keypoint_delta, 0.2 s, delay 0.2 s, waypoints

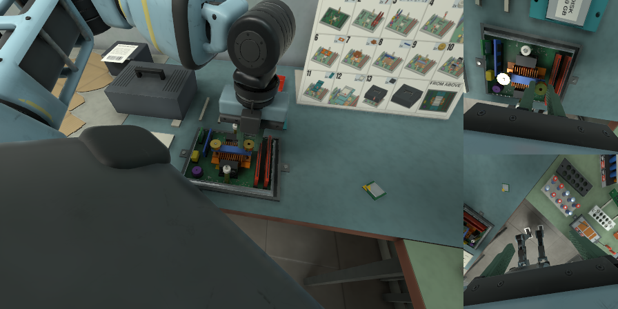R 306 83 -28, 0 100 0, 73 0 -69, 110. L 37 320 264, -1 100 0, 98 1 -20, 23. Base. Head 43 54. Camera 399, 0 81 59, 100 0 0

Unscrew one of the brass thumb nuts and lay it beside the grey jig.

R500500501501500499501500499 L510486500495500501504500499 B500500500
